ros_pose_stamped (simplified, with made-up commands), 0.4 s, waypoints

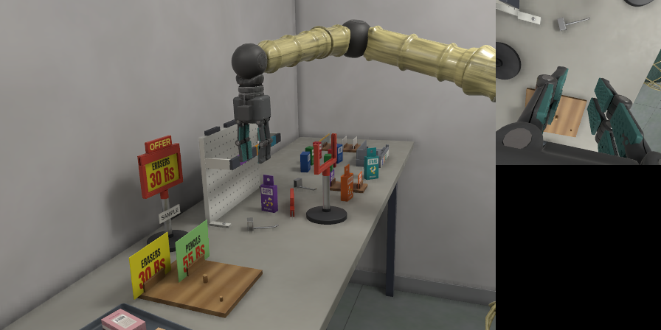R 747 -110 255, -1 0 -100, -95 31 1, 40. Base. Camera 547 1018 539, 18 -95 -26, -98 -18 -6
pose: {position: {x: 0.7472, y: -0.1105, z: 0.2545}, orientation: {x: 0.589, y: -0.808, z: -0.002, w: 0.002}}
gripper: {position: 0.0399}
base: {forward: 0.0000, left: 0.0000, turn_left: 0.000}

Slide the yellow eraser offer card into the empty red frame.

pose: {position: {x: 0.8356, y: -0.0035, z: 0.2196}, orientation: {x: 0.599, y: -0.801, z: -0.001, w: -0.002}}
